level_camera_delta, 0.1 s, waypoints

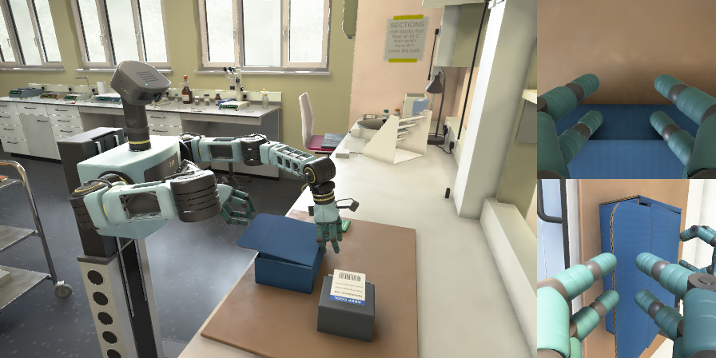R -70 475 915, 78 62 0, 61 -77 -21, 15, tips 19 -15 131, 19 15 131, -19 15 131, -19 -15 131. L 177 523 830, 20 98 -6, -32 0 -95, 44, tips 18 30 131, 19 -30 131, -19 -30 131, -19 30 131. Base. Camera 608, 0 36 93, 100 1 0

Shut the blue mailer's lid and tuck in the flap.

R500520500500500500501t500500500i500500500m500501500r500500500 L500499500500500500501i500500500m500500500r500500500 B500500500
